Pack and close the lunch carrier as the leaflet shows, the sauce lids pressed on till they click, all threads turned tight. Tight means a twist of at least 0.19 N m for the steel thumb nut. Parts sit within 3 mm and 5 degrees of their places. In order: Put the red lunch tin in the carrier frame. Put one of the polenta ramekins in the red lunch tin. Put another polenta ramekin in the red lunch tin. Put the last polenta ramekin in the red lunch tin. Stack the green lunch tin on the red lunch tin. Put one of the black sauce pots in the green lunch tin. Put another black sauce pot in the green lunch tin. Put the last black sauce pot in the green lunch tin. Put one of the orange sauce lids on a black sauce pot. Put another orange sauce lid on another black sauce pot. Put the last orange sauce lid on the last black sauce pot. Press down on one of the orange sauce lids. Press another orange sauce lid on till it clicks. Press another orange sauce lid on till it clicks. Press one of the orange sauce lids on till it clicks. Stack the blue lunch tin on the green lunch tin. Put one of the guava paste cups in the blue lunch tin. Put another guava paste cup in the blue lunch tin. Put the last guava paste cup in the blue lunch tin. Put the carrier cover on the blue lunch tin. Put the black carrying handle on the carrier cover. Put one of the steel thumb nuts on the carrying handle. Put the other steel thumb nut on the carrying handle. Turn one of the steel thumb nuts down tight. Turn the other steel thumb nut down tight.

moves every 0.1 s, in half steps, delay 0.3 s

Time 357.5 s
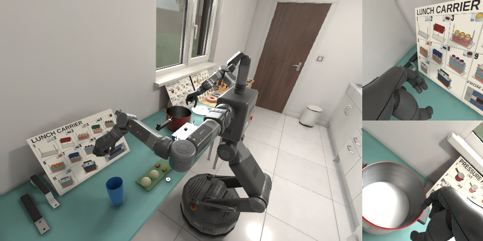C530 R529639549500600500416500554032t515514624i515579626m506543574r490541566l478539559e595582602 L416644402490598516586501551034t515478625i524429625m507429625r490459566l478461559e509604364

B510545499
B509539499
B507533500
B505527500
B504521500
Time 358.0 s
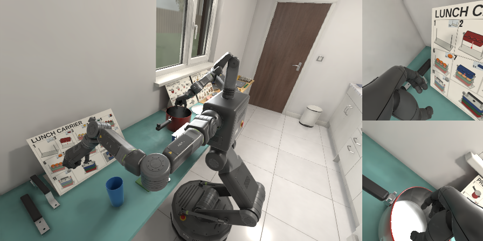C530 R507639527500600500416500554032t515514624i515579626m506543574r490541566l478539559e572582578 L394644381490598516586501550034t515478625i524429625m507429625r490459566l478461559e485604340

B503513500
B501506500
hold
hold
hold
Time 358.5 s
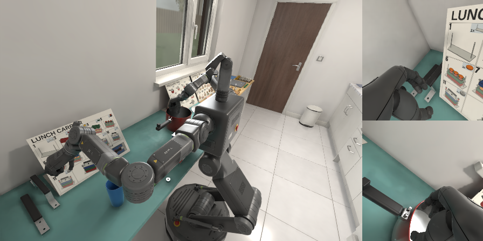C530 R499639519500600500416500554032t515514624i515579626m506543574r490541566l478539559e565582572 L386644372490598516586501550034t515478625i524429625m507429625r490459566l478461559e478604334

hold
hold
hold
hold
hold
